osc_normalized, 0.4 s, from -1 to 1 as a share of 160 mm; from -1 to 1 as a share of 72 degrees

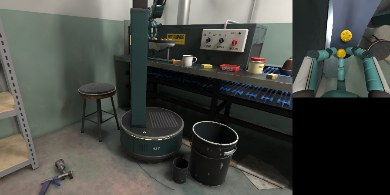R 44 508 883, 0 0 -100, -91 -41 0, 28, tips 0 -23 151, 19 11 152, -18 10 152. Base. Camera -197 -1219 910, 11 93 -35, 99 -11 3

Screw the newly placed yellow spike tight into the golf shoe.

[0.000, 0.000, 0.000, 0.001, -0.001, 0.023, 0.85, 0.000, 0.055, -0.023, -0.074, -0.044, -0.032, 0.061, -0.035, -0.036, 0.000, 0.000, 0.000]
